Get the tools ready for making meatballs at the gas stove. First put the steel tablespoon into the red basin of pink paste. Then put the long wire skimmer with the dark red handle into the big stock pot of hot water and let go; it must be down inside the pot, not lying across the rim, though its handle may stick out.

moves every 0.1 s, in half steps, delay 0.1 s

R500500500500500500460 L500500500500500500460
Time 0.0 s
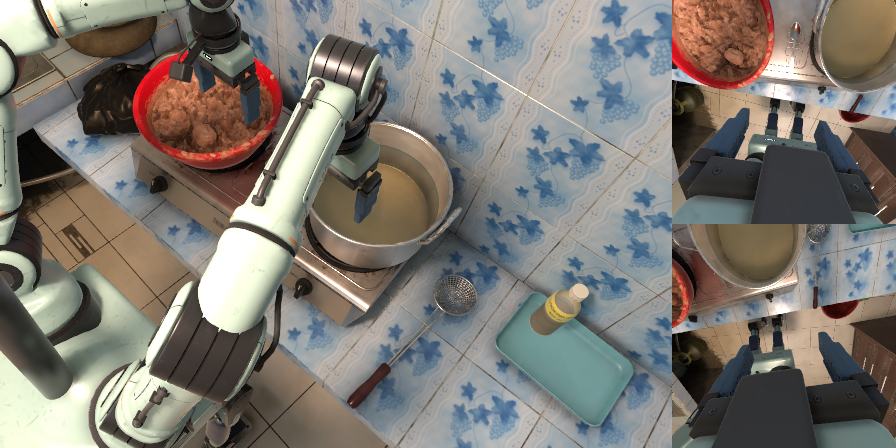C561 R501659353500600500576500435094e470620287 L458671405500600500576500435094e389623379

R507518497500500500460 L502512500500500500460
R516546490500502500470 L504532501502498498460
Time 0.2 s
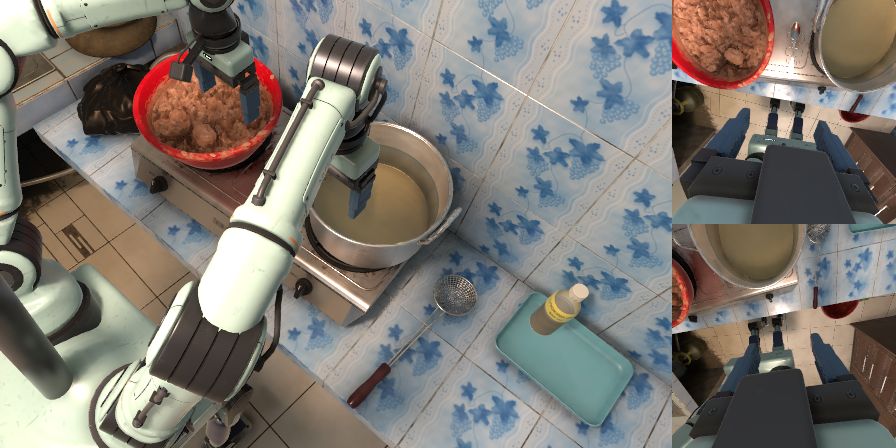C561 R501659353500600500576500435059e470620287 L458671405500600500576500435077e389623379

R529578482502502498500 L508554499505498497478
R540604478 L510574500505496495500
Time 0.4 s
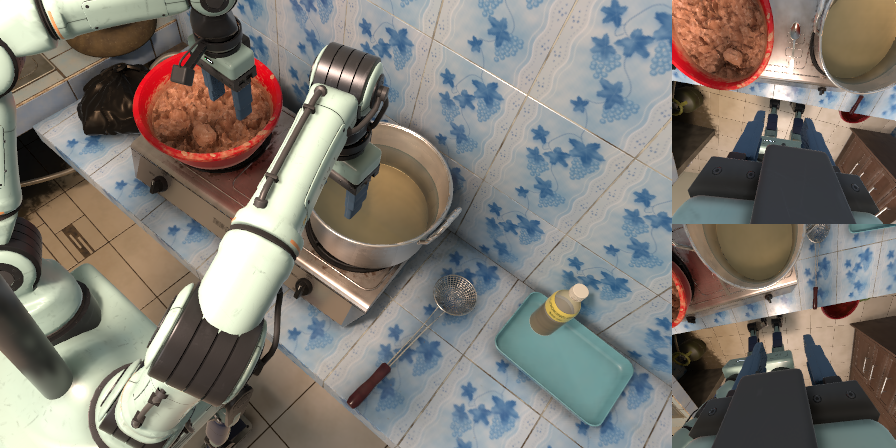C561 R503662352500600500576500435054e470620287 L459673405500600501576500436041e389624379

R545622472503502496500 L512586500507496493500
R547630471503504496500 L512596500507496493500
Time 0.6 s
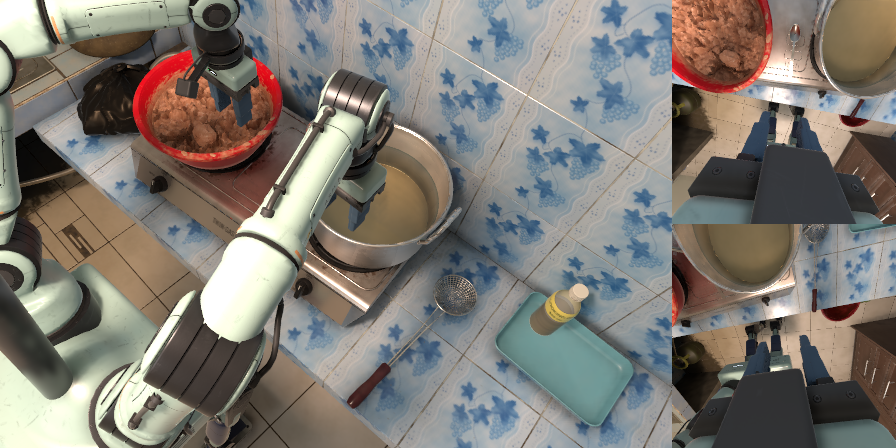C561 R506671350501600501576500435044e470620285 L460679405502600502577500436039e388623379

R549634471505504497500 L514600500507496493500
R549634471 L514602500507496493500
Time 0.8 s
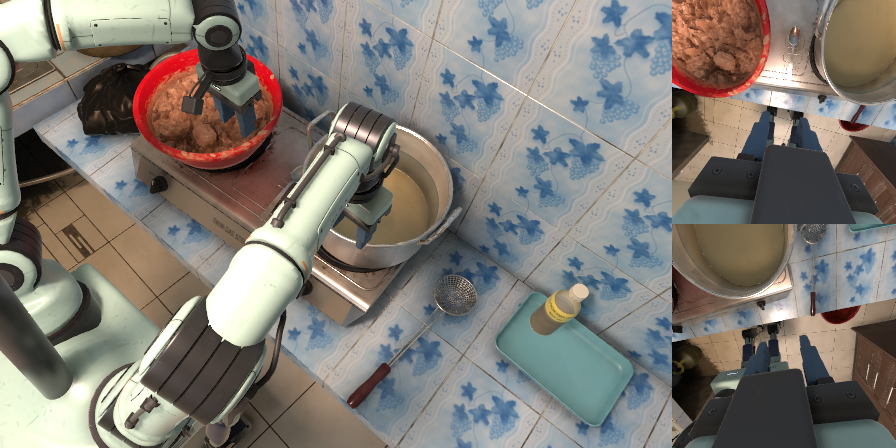C561 R509681348502600501575500434044e470620283 L461687405504600504578500437039e388623379

R549634471504502499500 L516602502507496493500
R549634471503504496500 L516602502507496493500
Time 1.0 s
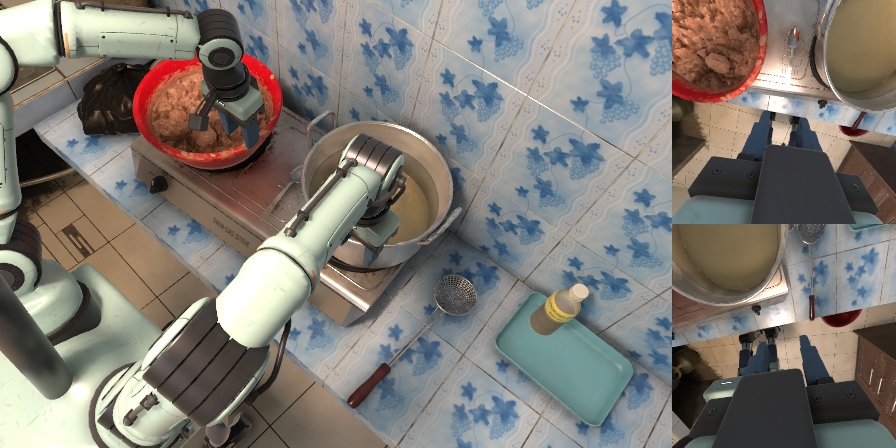C561 R513692346502600502575500433044e471620283 L462695405505600506579500438039e388624380

R549634471503504496500 L516602502507496493500
R549636471503504496500 L514602500507496493500
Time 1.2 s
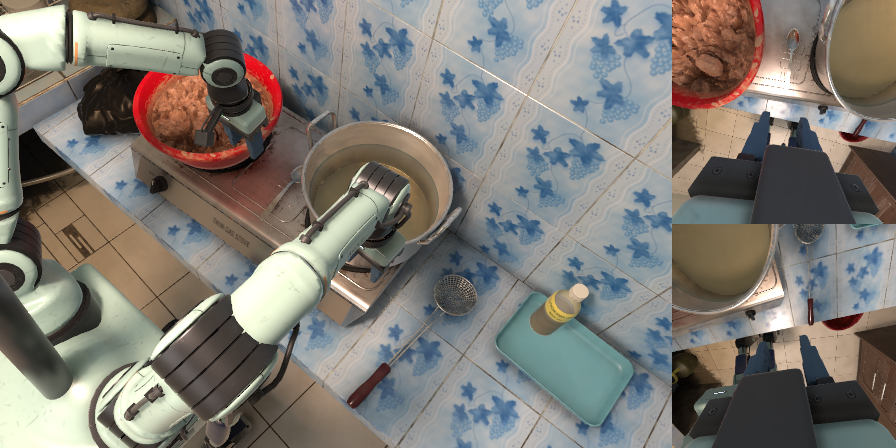C561 R517702344503600503574500433044e473621284 L463703405507599508579499439039e389624380

R549636471505502497500 L514602500507496493500
R549636471505502497500 L512602498507496493500
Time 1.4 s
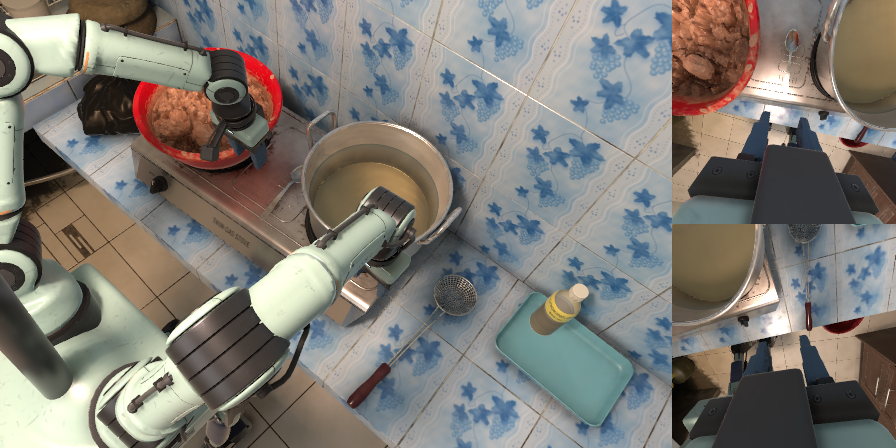C561 R521713342504600504573500432044e475622287 L464711406509599510580499440039e391625381

R549634471503502496500 L514600498507496493500
R549634471503504496500 L514600502507496493500
